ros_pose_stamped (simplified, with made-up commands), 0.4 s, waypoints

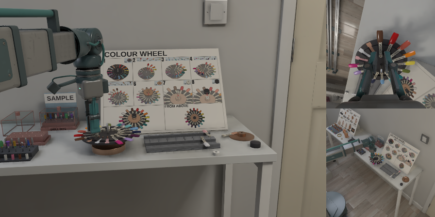R 632 -202 75, 1 -1 -100, 91 42 0, 16. Base. Camera -156 -327 323, 96 -9 -25, -9 -100 -1
pose: {position: {x: 0.6317, y: -0.2023, z: 0.0754}, orientation: {x: 0.537, y: 0.844, z: -0.004, w: 0.007}}
gripper: {position: 0.0157}
base: {forward: 0.0000, left: 0.0000, turn_left: 0.000}

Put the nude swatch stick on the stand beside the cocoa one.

pose: {position: {x: 0.6469, y: -0.2816, z: 0.1207}, orientation: {x: 0.537, y: 0.843, z: -0.004, w: 0.007}}
gripper: {position: 0.0121}
